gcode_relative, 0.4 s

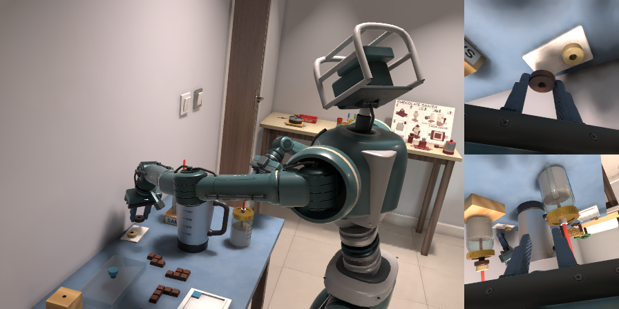R 388 -109 172, 13 76 -63, -98 19 2, 32. L 668 161 60, 31 -14 -94, 42 91 1, 36. Base. Camera -213 1077 745, 48 -82 -33, -84 -53 10

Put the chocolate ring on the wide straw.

T2 G91 G1 X-37.8 Y20.8 Z76.9 A0.0 B0.1 C-6.5 S33.9
